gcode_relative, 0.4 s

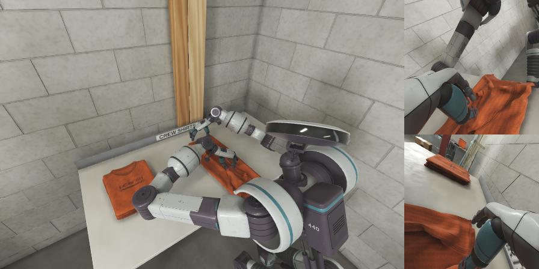R 880 -58 78, 2 3 -100, 35 93 4, 101, tips 22 -2 153, 30 120 155, 6 119 154. L 502 -45 108, -12 -24 -96, 46 84 -27, 15, tips 21 -40 153, 30 -76 155, 6 -76 154. Base. Camera -85 572 1004, 66 -44 -61, -54 -84 2

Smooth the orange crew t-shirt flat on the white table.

T1 G91 G1 X4.9 Y-31.2 Z8.9 A-0.1 B0.7 C-14.7 S89.6
T1 M100 (thumb) 0.1 3.9 -0.7
T1 M100 (index) 0.3 -12.2 -0.5
T1 M100 (middle) 0.0 -7.3 0.0
T2 G91 G1 X-8.9 Y-15.8 Z-10.2 A0.4 B-0.6 C-4.9 S15.1
